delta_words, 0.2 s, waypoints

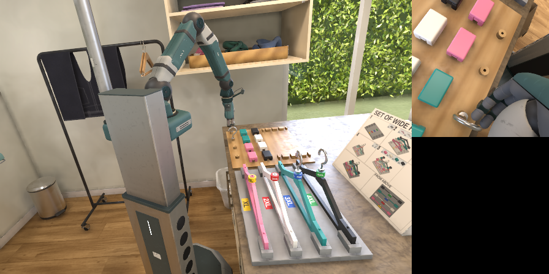R 112 467 1291, 16 80 58, -22 60 -77, 32, tips 15 23 124, 21 70 125, 4 71 125. Base. Camera 603, -4 39 92, 99 10 0

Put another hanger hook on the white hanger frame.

R left 1 down 18 near 1 tipaway 0m500500500 B500500500
